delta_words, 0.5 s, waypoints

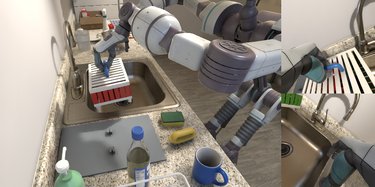R -149 490 1266, 0 100 1, -92 1 -39, 80, tips 21 8 154, 30 108 155, 6 108 155. L -160 390 798, -4 100 2, 90 3 43, 0, tips 20 -55 151, 30 -66 154, 6 -62 152. Base. Camera 1496, -1 55 83, 100 1 0

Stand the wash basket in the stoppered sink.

R right 1 tipaway 0 open 1t500501500i500500500m500500500 L right 33 down 109 away 153 tipaway 0t506471485i499522489m501507496 B500500500
